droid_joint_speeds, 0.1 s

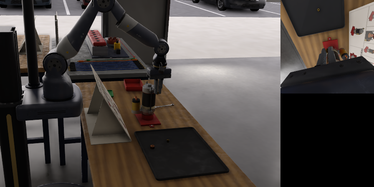R joints 12 42 80 0 58 -107, 539 -103 205, -1 0 -100, -100 -8 1, 9. Torso joints 587. Base. Camera 40 -1538 783, 26 90 -36, 97 -26 4

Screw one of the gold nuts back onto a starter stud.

[-0.33, -0.23, 0.07, -0.03, 0.17, -1.29, 1.00, 0.000, 0.000, 0.000, 0.00]
